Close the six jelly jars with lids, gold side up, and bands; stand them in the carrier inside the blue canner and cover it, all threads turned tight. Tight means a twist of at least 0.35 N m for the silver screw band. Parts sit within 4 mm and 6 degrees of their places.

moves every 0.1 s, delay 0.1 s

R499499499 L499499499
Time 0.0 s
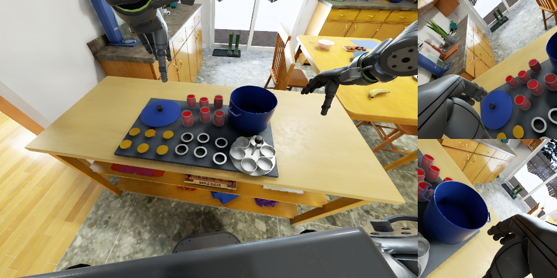C552 R577565338500600500489500599081t513490603i518589604m503590605r489590602l476588586e622525252 L475537334500600500511500401081t513510603i518411604m503410605r489410602l476412586e415489266

R499496499 L499497499
R499489499e500490501 L499490499e500491501
R499480498e500481500 L499481498e500482501
R499473498e500474500 L499473498e500474500
R499472498e500472500 L499472498e500472501
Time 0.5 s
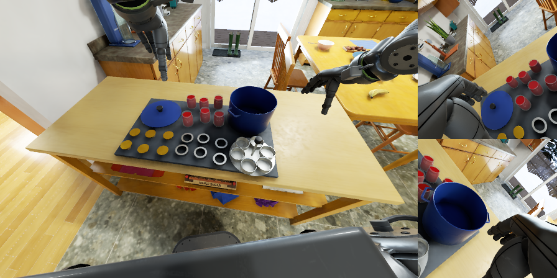C552 R577564338500600500489500599081t513490603i518589604m503590605r489590602l476588586e622523252 L475537334500600500511500401081t513510603i518411604m503410605r489410602l476412586e415488266

R499477498e500476501 L499476498e500476501
Le500484501
R499493499
hold
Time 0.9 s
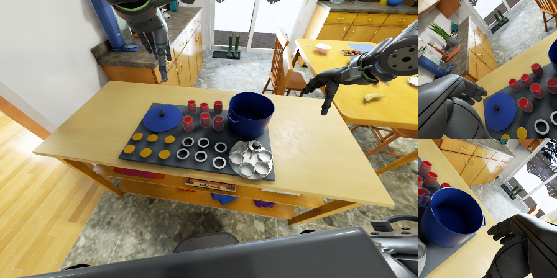C552 R577565338500600500489500599081t513490603i518589604m503590605r489590602l476588586e622525252 L475537334500600500511500401081t513510603i518411604m503410605r489410602l476412586e415489266

hold
hold
hold
B500502495
B501508485
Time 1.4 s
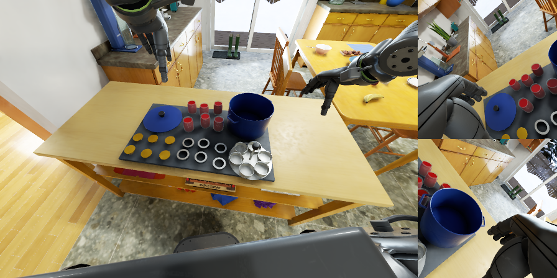C552 R577565338500600500489500599081t513490603i518589604m503590605r489590602l476588586e622525252 L475537334500600500511500401081t513510603i518411604m503410605r489410602l476412586e415489266

B503515471
B505522457
B506528445
B507533435
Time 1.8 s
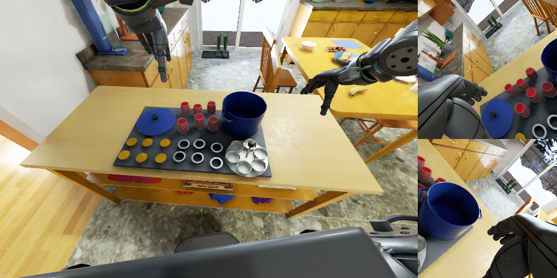C552 R577565338500600500489500599081t513490603i518589604m503590605r489590602l476588586e621524252 L474537334500600500511500401081t513510603i518411604m503410605r489410602l476412586e414489266

B508536427
B509538422
B509539421
L499500500 B509538423
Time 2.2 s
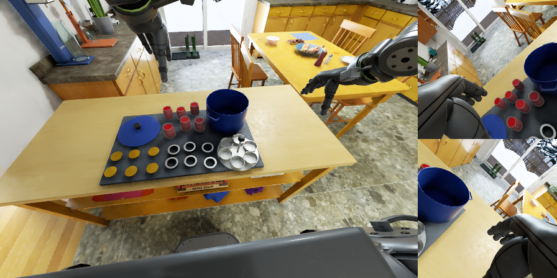C552 R577565338500600500489500599081t513490603i518589604m503590605r489590602l476588586e622525252 L475537334500600500511500401081t513510603i518411604m503410605r489410602l476412586e415489266

B509536427
B508533433
B506529442
B505523453
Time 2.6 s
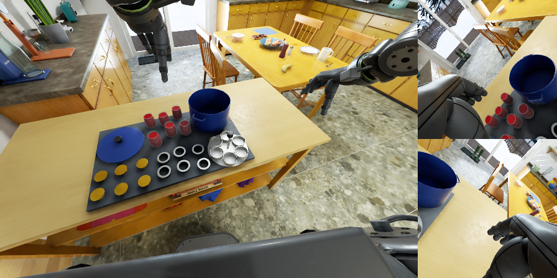C552 R577565338500600500489500599081t513490603i518589604m503590605r489590602l476588586e622525252 L475538334500600500511500401081t513510603i518411604m503410605r489410602l476412586e415489266

B503517466
B502510481
hold
hold
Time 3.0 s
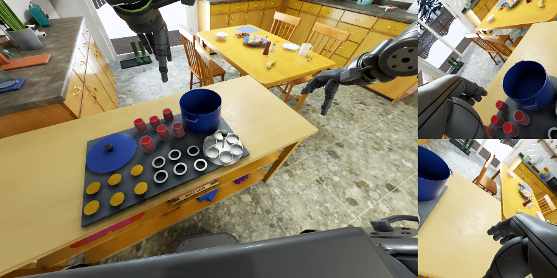C552 R577565338500600500489500599081t513490603i518589604m503590605r489590602l476588586e623525252 L475537334500600500511500401081t513510603i518411604m503410605r489410602l476412586e415489266

hold
hold
hold
hold
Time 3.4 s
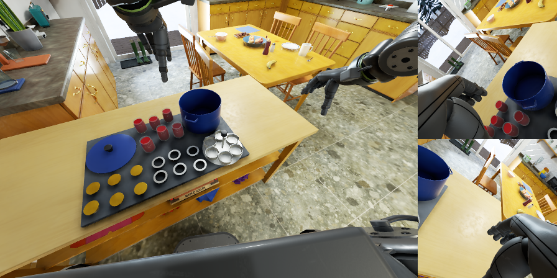C552 R577565338500600500489500599081t513490603i518589604m503590605r489590602l476588586e622525252 L474537334500600500511500401081t513510603i518411604m503410605r489410602l476412586e415489266

R499501499
R501511499499500500500e503510503
R502530498498500499500e506524507
R500555497497499498500e510545511
